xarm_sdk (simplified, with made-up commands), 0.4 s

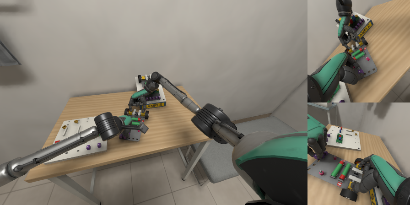R 582 -152 901, -28 18 -94, 52 85 1, 37, tips 16 11 124, 15 83 126, 6 43 75, -10 40 66, -21 39 59. L 443 -66 902, 4 -1 -100, -89 45 -4, 1, tips 16 -36 124, 16 -58 125, 7 -45 63, -10 -43 56, -22 -42 51. Base. Head -24 34. Camera 117 -35 1346, 70 -34 -63, -41 -91 4
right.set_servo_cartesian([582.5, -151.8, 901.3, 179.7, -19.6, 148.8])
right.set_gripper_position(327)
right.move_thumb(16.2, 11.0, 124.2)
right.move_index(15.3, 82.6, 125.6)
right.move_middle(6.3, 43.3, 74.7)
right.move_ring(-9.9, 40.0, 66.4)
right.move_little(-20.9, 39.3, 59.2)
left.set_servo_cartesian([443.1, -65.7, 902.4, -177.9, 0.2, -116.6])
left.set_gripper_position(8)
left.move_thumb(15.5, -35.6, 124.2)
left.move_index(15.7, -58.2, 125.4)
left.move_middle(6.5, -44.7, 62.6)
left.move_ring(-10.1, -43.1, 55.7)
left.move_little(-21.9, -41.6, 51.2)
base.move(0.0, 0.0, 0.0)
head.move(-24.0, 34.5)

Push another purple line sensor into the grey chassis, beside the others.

right.set_servo_cartesian([581.4, -151.4, 890.9, 179.2, -19.9, 149.0])
right.set_gripper_position(195)
right.move_thumb(13.0, 15.4, 124.0)
right.move_index(15.0, 82.3, 125.7)
right.move_middle(6.3, 43.3, 74.8)
right.move_ring(-10.1, 41.0, 66.0)
right.move_little(-20.6, 39.3, 59.0)
left.set_servo_cartesian([444.7, -65.0, 898.8, -177.7, -0.3, -118.5])
left.set_gripper_position(0)
left.move_thumb(19.2, -60.8, 114.1)
left.move_index(20.8, -34.2, 114.5)
left.move_ring(-10.4, -42.6, 55.9)
left.move_little(-21.3, -40.9, 51.3)
base.move(0.0, 0.2, 0.0)
head.move(-23.9, 34.5)
